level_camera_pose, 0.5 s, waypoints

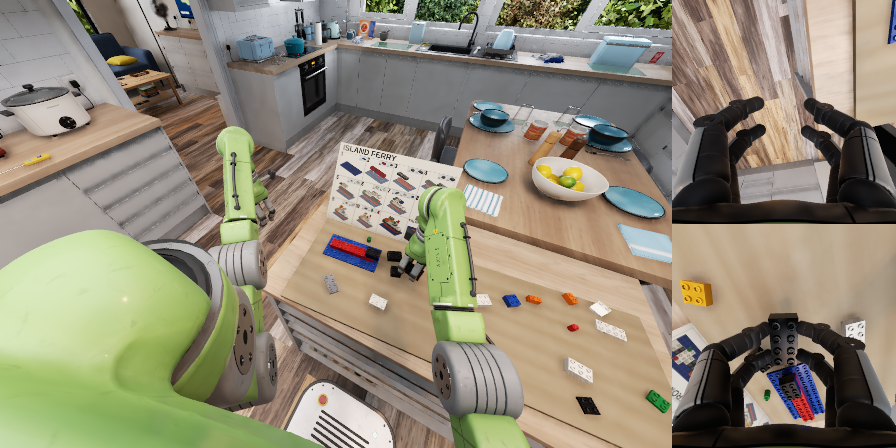R 228 586 344, 0 100 -2, -69 -1 -73, 25, tips 18 -20 146, 18 20 146, -18 20 146, -18 -20 146. L -248 536 509, 0 100 0, 75 0 -66, 44, tips 18 29 147, 18 -30 147, -18 -30 147, -18 30 146. Base. Camera 681, 0 75 66, 100 0 0
R557646336500600498431499427025t500500500i500500500m500500500r500500500 L438634377500600500575500434044t500500500i500500500m500500500r500500500 B500500500

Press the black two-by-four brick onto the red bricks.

R527646357500600499453500412010t500525488i500464480m500464480r500537479 L438634377500600500575500434043
